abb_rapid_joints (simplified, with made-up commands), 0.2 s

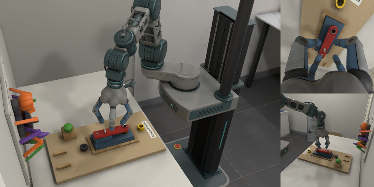R joints 35 -79 16 100 2 56 -26, 502 188 121, 12 8 -99, 37 92 12, 60, tips 0 -40 157, 40 0 157, 0 40 157, -39 0 158. Torso joints 583. Base. Camera 783 1047 939, -34 -72 -60, -92 40 3
MoveAbsJ [34.8,-78.9,16.2,100.3,2.5,55.5,-25.9], v10, fine, tool0;
g_MoveTo 60.3;
Set_thumb [0.0,-39.5,157.1];
Set_index [39.8,0.0,157.4];
Set_middle [0.0,39.7,157.5];
Set_ring [-39.4,0.0,157.5];
Set_torso [582.7];
Set_base [0.0,0.0,0.0];

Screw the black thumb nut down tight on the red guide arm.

MoveAbsJ [37.3,-78.2,15.2,100.5,-0.2,50.8,-41.9], v150, fine, tool0;
g_MoveTo 60.8;
Set_thumb [0.0,-40.0,157.7];
Set_index [39.7,0.0,157.4];
Set_middle [0.0,39.9,157.4];
Set_ring [-39.1,0.0,157.5];
